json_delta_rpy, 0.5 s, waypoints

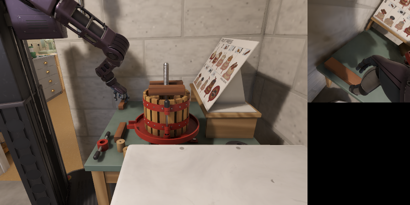R 332 106 56, -9 21 -97, 94 -31 -16, 41, tips 12 12 105, 19 66 105, 5 66 106, -8 34 55, -18 33 50. Base. Camera 239 -871 423, 27 89 -38, 95 -30 -3

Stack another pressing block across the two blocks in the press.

{"arm": {"position": {"x": 1.8, "y": 0.4, "z": -35.4}, "rotation": {"roll": -0.1, "pitch": -0.7, "yaw": 0.0}, "thumb": {"thumb_x": 0.1, "thumb_y": -0.2, "thumb_z": 0.0}, "index": {"index_x": 0.0, "index_y": 0.1, "index_z": 0.0}, "middle": {"middle_x": 0.0, "middle_y": -0.3, "middle_z": 0.0}, "ring": {"ring_x": 0.0, "ring_y": 0.0, "ring_z": 0.1}, "little": {"little_x": 0.1, "little_y": 0.0, "little_z": 0.0}}}
